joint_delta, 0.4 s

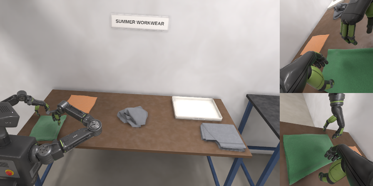R joints 103 51 -85 116 95 -63 21, 431 -97 105, -4 6 -100, 66 75 1, 51, tips 15 14 124, 21 80 125, 4 80 125, -13 80 122, -28 83 110. L joints 86 34 -65 96 82 -76 17, 518 56 105, -5 -6 -100, -71 71 -1, 51, tips 15 -14 124, 21 -80 125, 4 -80 125, -13 -81 121, -28 -82 109. Torso joints 235. Base. Camera -759 -790 1154, 85 5 -52, 8 -100 5

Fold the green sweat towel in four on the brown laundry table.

R512489464500424506659499t500500500i500500500m500500500r500500500l500500500 L496555488615416471738500t500500500i500501500m500500500r500501500l500500500
